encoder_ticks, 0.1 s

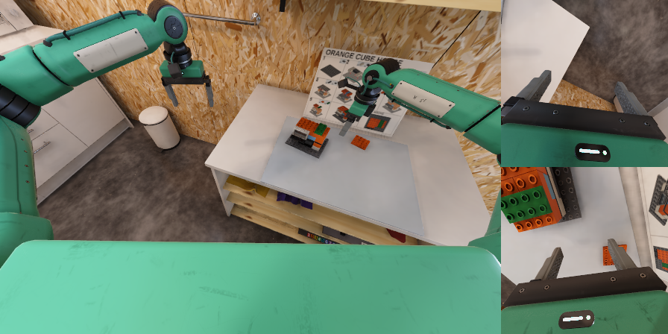R joints 84 54 -87 86 -93 88 -22, 650 -381 109, 0 1 -100, 81 -59 0, 78. L joints 96 39 -85 94 95 -98 55, 621 198 236, 0 0 -100, 0 100 0, 110. Torso joints 554. Base. Camera 128 0 574, 57 1 -82, 1 -100 0
3009,2662,1062,3028,989,3048,1797,78,3144,2495,1077,3115,3134,930,2675,110,554,0,0,2048

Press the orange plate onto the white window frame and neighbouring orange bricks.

2985,2688,1059,2985,979,3024,1746,79,3144,2495,1077,3115,3133,931,2675,110,554,0,0,2048
